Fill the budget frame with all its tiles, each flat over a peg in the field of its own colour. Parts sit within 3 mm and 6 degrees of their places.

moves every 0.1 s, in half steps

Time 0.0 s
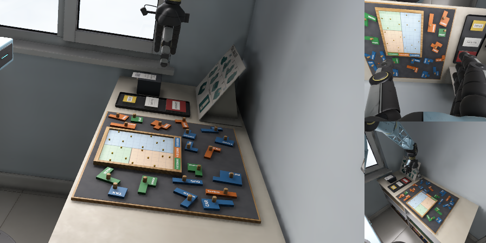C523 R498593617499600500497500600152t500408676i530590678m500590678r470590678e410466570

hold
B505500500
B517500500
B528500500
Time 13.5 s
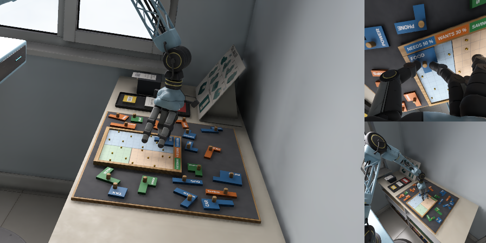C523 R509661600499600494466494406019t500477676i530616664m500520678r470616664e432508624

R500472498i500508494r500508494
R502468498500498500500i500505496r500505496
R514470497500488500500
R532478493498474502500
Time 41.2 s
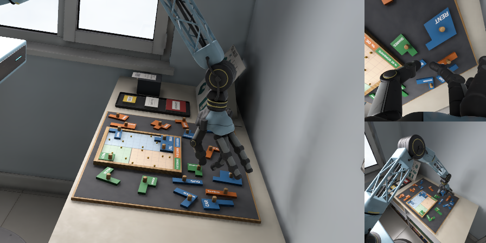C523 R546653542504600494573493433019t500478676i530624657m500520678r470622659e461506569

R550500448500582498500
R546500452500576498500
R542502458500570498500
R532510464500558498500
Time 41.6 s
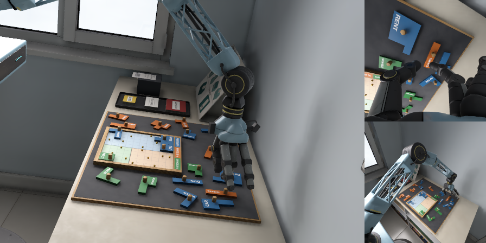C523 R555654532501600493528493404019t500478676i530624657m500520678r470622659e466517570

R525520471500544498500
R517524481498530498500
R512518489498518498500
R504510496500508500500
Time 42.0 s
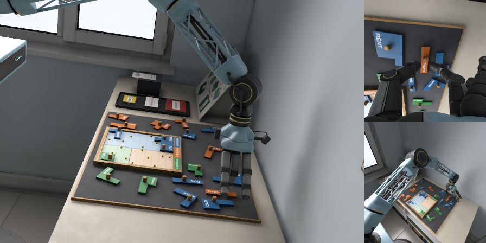C523 R559658528499600492503492400019t500478676i530624657m500520678r470622659e469525570

hold
R500500498
hold
hold
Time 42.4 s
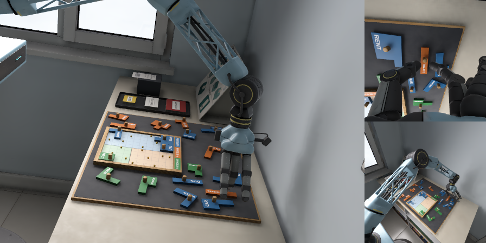C523 R559658528499600492502492400019t500478676i530624657m500520678r470622659e470525569

hold
R500500500
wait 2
R500514500
R502526498
R502532498
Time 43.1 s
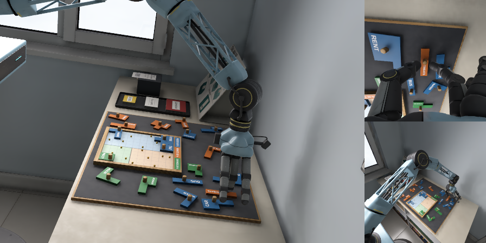C523 R560661528499600492503492400019t500478676i530624657m500520678r470622659e470527569

R500524498t500502500m500498500r500502498
R500514500t500506500m500495500
R500506500m500495500
Rt500506500m500495500
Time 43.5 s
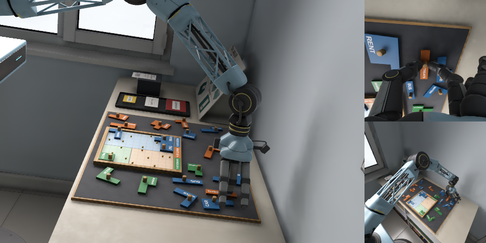C523 R560664528499600492503492400011t500482676i530624657m500516678r470621660e471529569

Rt500506500m500494500
Rt500502499i500499501m500496498
Rt500503498i500495504m500493497r500499501
R500496500i500493506r500496503
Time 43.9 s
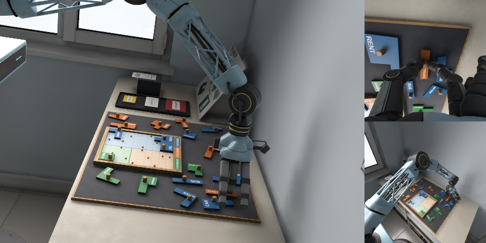C523 R560664528499600492503492400009t500483676i530621659m500515678r470620661e471529569

R500490500t500506498i500492506m500492497r500495504
R500476500i500493506r500496503
R498464500i500493505r500494504
R490452508500492500500i500493505
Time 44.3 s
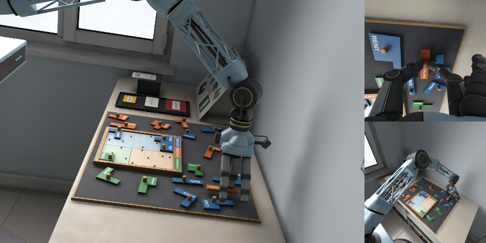C523 R559659528500600492503492400008t500484676i530613666m500515678r470614666e470527569

R481454517500482500500i500493505r500494504
R464464536500466500500i500494504r500494504
R448480548500450502500
R433490565500434502500
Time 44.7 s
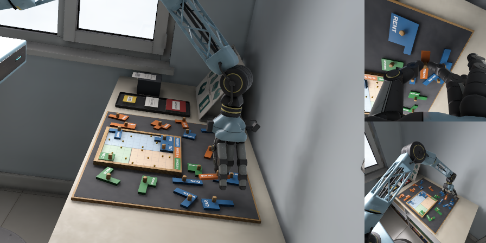C523 R551653535501600493530493405008t500484676i530606671m500515678r470607670e465515571

R423496572500424502500
R418498580500418502500e455430512
R416500580500416502500
R416500580500418502500
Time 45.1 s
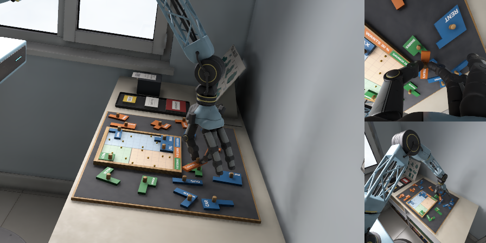C523 R535653551505600494577493437008t500484676i530606671m500515678r470607670e456500573

R417500576502420502500
R423498572502424502500
R431500565502430502500
R444502553502444502500
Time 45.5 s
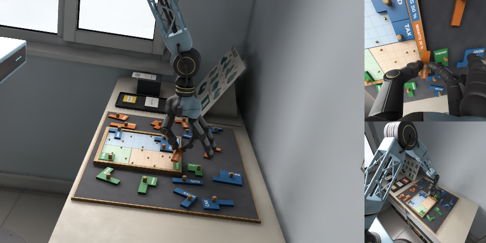C523 R520653565507600498598493483008t500484676i530606671m500515678r470607670e448490571

R458506540500458502500
R473512525500472502500
R483518517500484502500
R492516506502494502500
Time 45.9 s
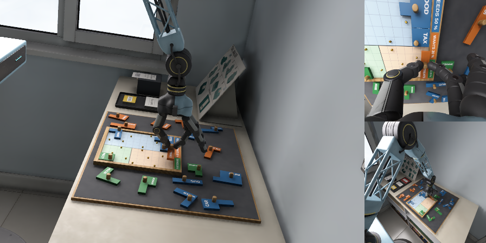C523 R514655570506600499600494501008t500484676i530606671m500515678r470607670e447488570

R498510502502498502500t500504499m500493498r500499500
Ri500502499m500494498r500501499
Ri500503498r500502498
R500500500i500503498r500503498
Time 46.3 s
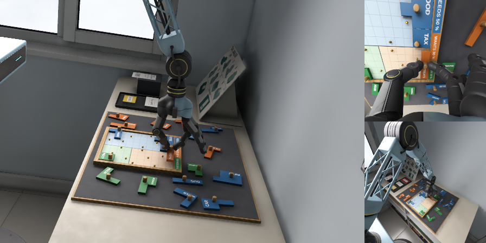C523 R514656571505600500600495502008t500484676i530608669m500515678r470608669e448489569

hold
hold
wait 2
R498508502494498496500
R498514506488498495500
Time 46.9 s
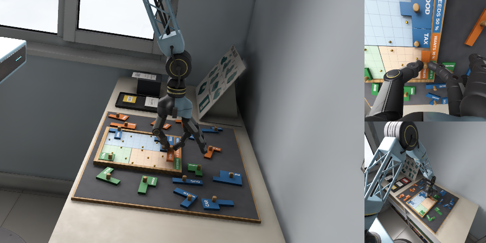C523 R514656570506600499600494502008t500484676i530609669m500515678r470609669e448489570

R496516508i500501499r500501499
R498514504494500498500
R500512496
R500510500
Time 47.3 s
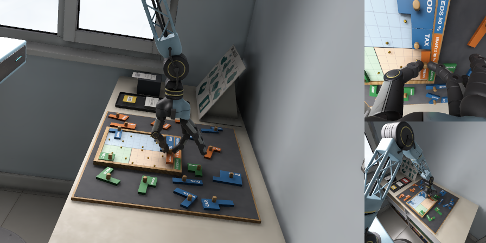C523 R514660571508600494600492503008t500484676i530610668m500515678r470610668e448492577

R500508502
R500506502t500503499m500495499
R502504500t500501500m500498500
R500504502t500499500m500500499
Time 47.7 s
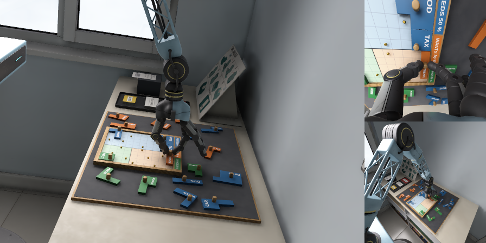C523 R514661571508600494600492503009t500484676i530610668m500516679r470610668e449493577

R500502500m500500499
Rt500499500m500501500
Rt500499500m500501500
Rt500497500m500503500
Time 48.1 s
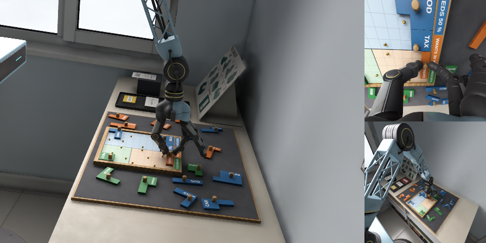C523 R514661572508600494600492503011t500482677i530610668m500517679r470610668e449493577

Rt500494500i500505497m500505500r500505497
Ri500509493m500504500r500509494
Rt500497499i500511492m500502500r500510493
Ri500509493r500509493
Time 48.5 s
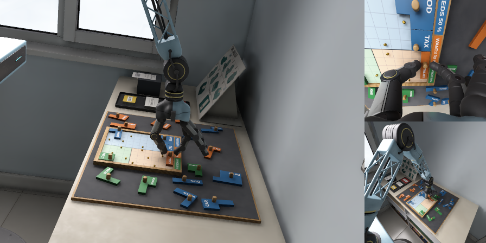C523 R514661571508600494600492503020t500477677i530618662m500521678r470618663e449493577

R500492500r500506495
R500482500i500503497r500504497
R500472500
R500468498500498500500r500501499
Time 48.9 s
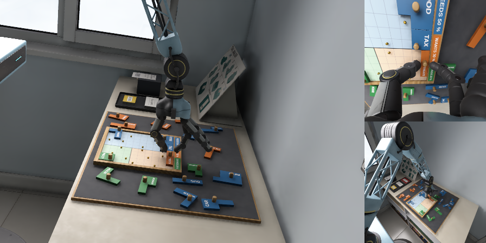C523 R514658572508600494600492503020t500477676i530624658m500521678r470625657e447491577

R506472498500492500500
R512480493500484500500
R524490491500468500500r500503497
R535496486498452502500r500505496
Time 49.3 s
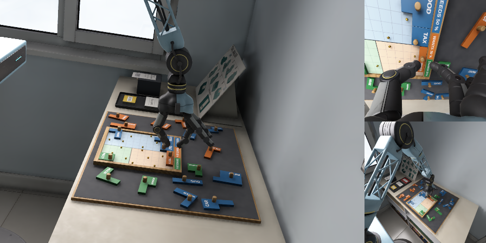C523 R517654571509599495599492515020t500477676i530624657m500521678r470621660e446488573

R549500482498434502500
R559500477498424502500r500503498
R561498475500418502500
R561498475500418502500
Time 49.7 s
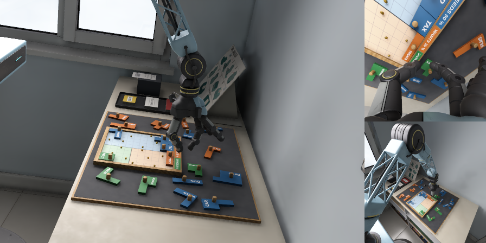C523 R528654567508600498579495561020t500477676i530624657m500521678r470625656e452492560

R561498477500418502500
R563500477500418502500
R563500475500418502500
R561502475500418502500e529548431
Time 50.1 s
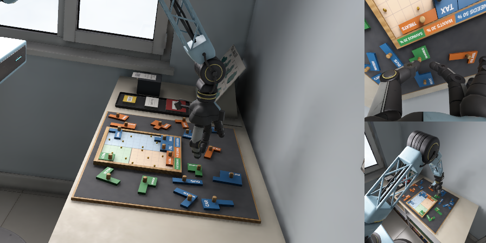C523 R540654562506600502532496595020t500477676i530624657m500521678r470624658e458500543

R561500477500418502500
R563500479500418504500
R563500477500418504500
R563500475500420504500
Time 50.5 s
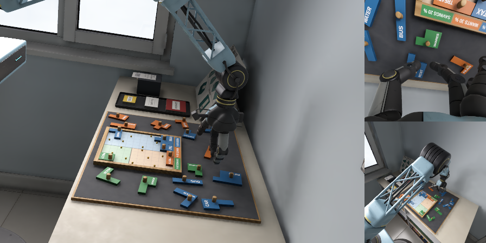C523 R553654558501600505475496597020t500477676i530624657m500521678r470624658e465512531

R557500479500424502500
R553502482500430502500
R543510484500442502500
R534520488500456502500
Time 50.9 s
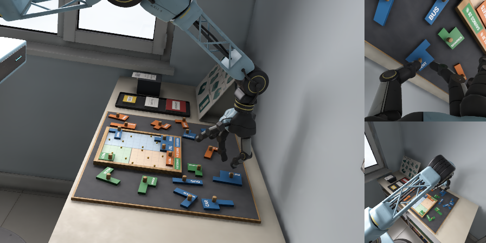C523 R563654554496600504432494573020t500477676i530624657m500521678r470624658e470526525

R522524495500472502500
R512520497500482500500
R506510500500492500500
hold
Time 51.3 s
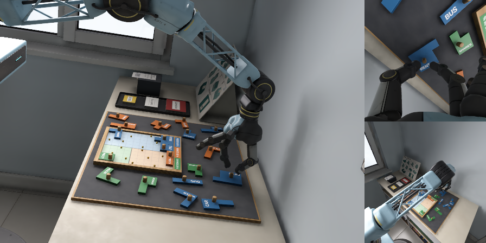C523 R566658553494600504422493562020t500477676i530624657m500521678r470624658e472533525

R502500500500500500500
hold
hold
hold
hold
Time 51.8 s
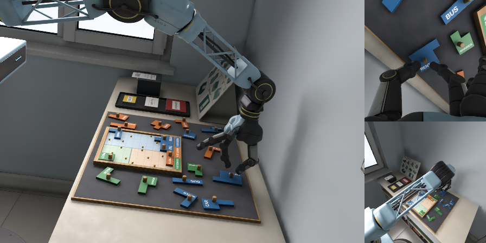C523 R567658553494600504422493562020t500477676i530624657m500521678r470624658e472533525

R498512500
R498524500
R498530502
R500524500t500502500m500497500
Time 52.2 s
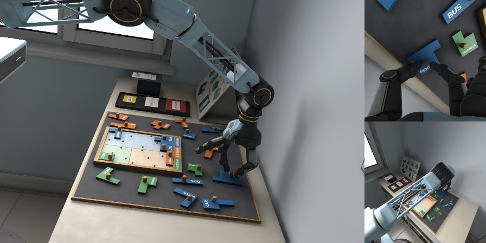C523 R566663553494600504422493562020t500477676i530624657m500521678r470624658e473535525

R500516500t500505500m500494500
hold
R500502500t500505500m500494499
R500502500t500505500m500494499
Rt500505500m500499499
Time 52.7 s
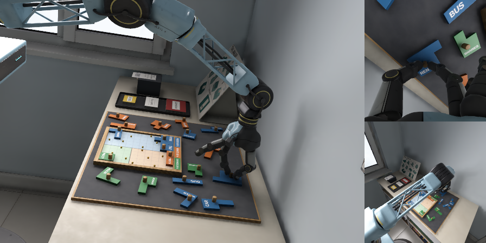C523 R567664553494600504422493562010t500483676i530624657m500516679r470624658e473537525

Rt500502499i500499501m500495498r500500499
R500498500t500502499i500496504m500492497r500497503
R498490500i500494505r500495505
R500476500t500503498i500492506m500492497r500495504
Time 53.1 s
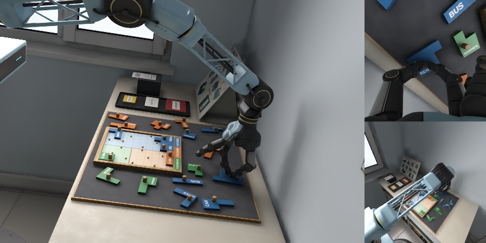C523 R566663553494600504422493562009t500482676i530620661m500514678r470619662e473536525

R498462500i500492506r500495504
R494454504502508500500i500492505r500497502
R486454507502518500500t500504499i500493505m500494498r500499500
R476462511500536500500i500494504
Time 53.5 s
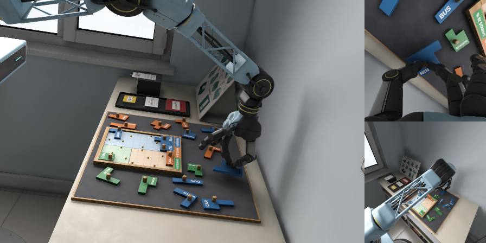C523 R565654554495600505427493568009t500482676i530611667m500514678r470610669e471529525

R465476518500552502500
R453488526500568502500i500496503
R447494528502578502500
R443498529502584500500
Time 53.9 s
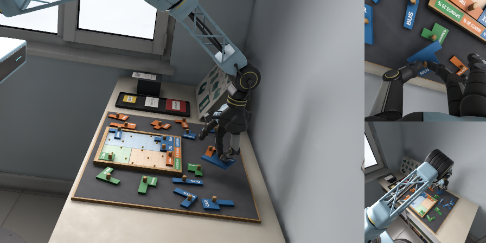C523 R555652559497600507468492595009t500482676i530606670m500514678r470608670e467517528

R443498529500586500500
R443500531500584502500
R443498531502584502500
R441500529502584502500
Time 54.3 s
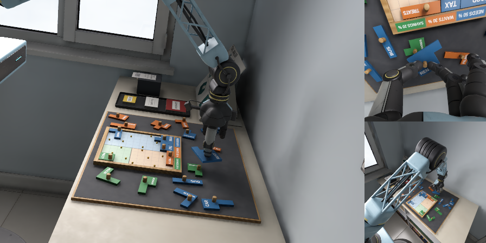C523 R544652565502600508527492596009t500482676i530606671m500514678r470608670e461505537

R441498531500586502500
R443500533500586502500
R443500533500584500500
R443500531500584500500
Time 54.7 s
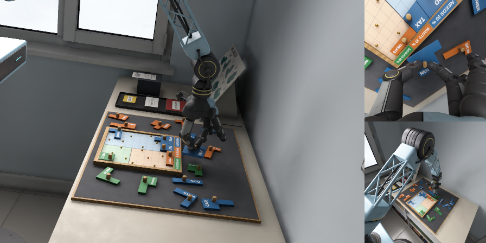C523 R533652571506600506577492563009t500482676i530606671m500514678r470608670e456496550

R441498531500584502500
R443498533500584502500
R443500531500584502500
R443500533500584502500
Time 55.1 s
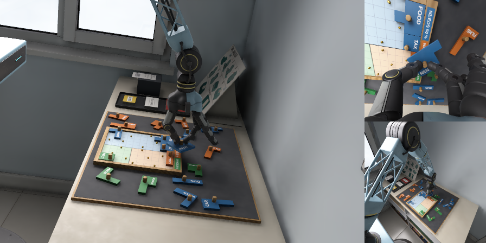C523 R521652577507600502599493509009t500482676i530606671m500514678r470608670e449490567

R443500531500584502500
R443500531500584502500
R443500531500586502500
R443502533500586502500
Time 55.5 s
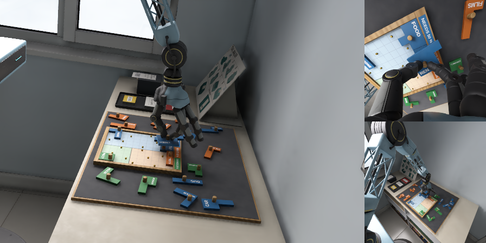C523 R510652583506600498587493451009t500482676i530606671m500514678r470608670e442487583

R443500533498584502500
R443500531498584502500e454504590
R445500531498584500500e452506586
R445502531500584500500e454508580
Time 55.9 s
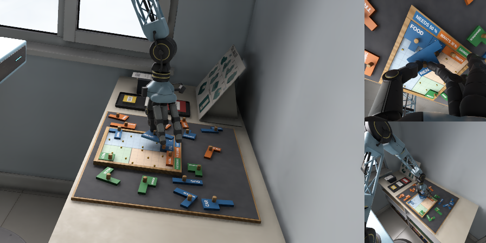C523 R499652589504600494544493411009t500482676i530606671m500514678r470608670e433487600

R443500531500584502500e453508572
R443500531500584502500
R445500531500584502500
R449500528500580502500
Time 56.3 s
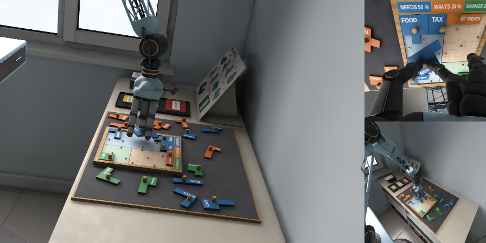C523 R487652595499600494486494401009t500482676i530606671m500514678r470608670e423488613

R453500524500572502500
R463504520498556502500
R473506513500542500500
R484504507500524500500
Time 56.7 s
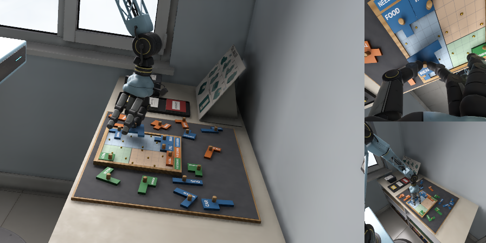C523 R480653599497600494451493413009t500482676i530606671m500514678r470608670e417490621

hold
R500500500
hold
hold
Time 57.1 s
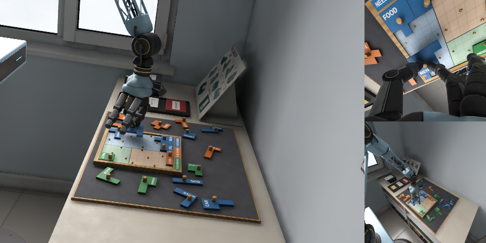C523 R480653599496600494450493414009t500482676i530606671m500514678r470608670e416490622

R496508500500504500500
R492516502500508500500
R494516502500508500500
R498508502
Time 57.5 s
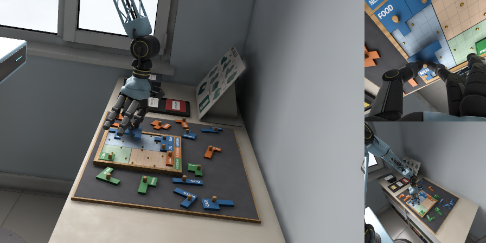C523 R479655600496600494446493416009t500482676i530606671m500514678r470608670e417492622

R500502500500502500500
hold
hold
hold
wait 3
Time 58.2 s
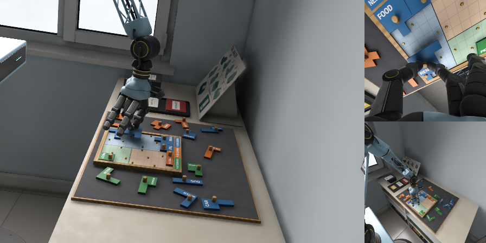C523 R479656600496600494445493416009t500482676i530606671m500514678r470608670e417492623

R500506498500498498500
R498514498
R498516500500498498500
R500514500
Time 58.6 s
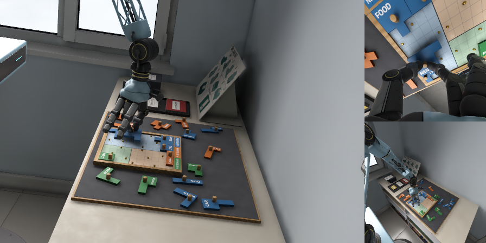C523 R479658599497600494447494416009t500482676i530606671m500514678r470608670e418493623

R500512500
R500510500
R500508502500502500500
R500506502500504500500m500496499r500505497
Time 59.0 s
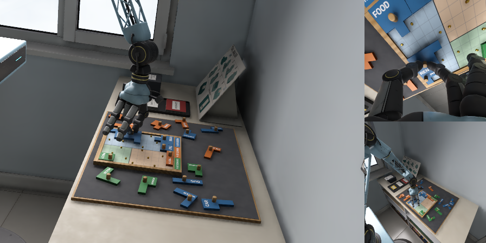C523 R479660600497600494446494416009t500482676i530606671m500514678r470608670e420494623

R500504502t500501500m500499500r500502499
R500502500t500499500m500500499r500499500
R500502500m500500499r500498501
Rt500499500m500501500r500498501
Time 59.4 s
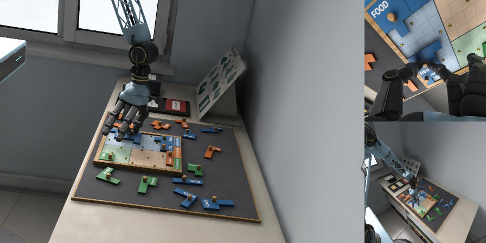C523 R479661600497600494445494417011t500481676i530606671m500516678r470608670e420495623

Rt500498500m500501500r500497502
Rt500496500m500503500
Rm500504500
Ri500501499r500500501
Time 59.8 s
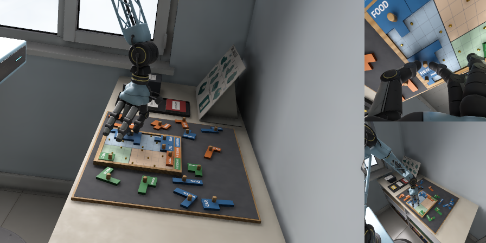C523 R479661600497600494445494417018t500478676i530606671m500519678r470605672e420495623

R500496500i500510494r500511493
R500488500i500514490r500512491
R500480500i500513490r500512491
R500472500i500505495r500508494
